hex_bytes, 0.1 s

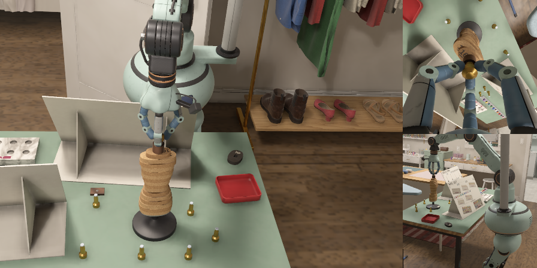R -37 691 936, 0 100 -1, -87 0 -49, 19, tips 0 -18 146, 15 9 147, -15 9 146. Base. Camera 991, 5 58 81, 100 -9 0

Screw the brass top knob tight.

800800800803805A74F7E800800800800800800800800800800800800
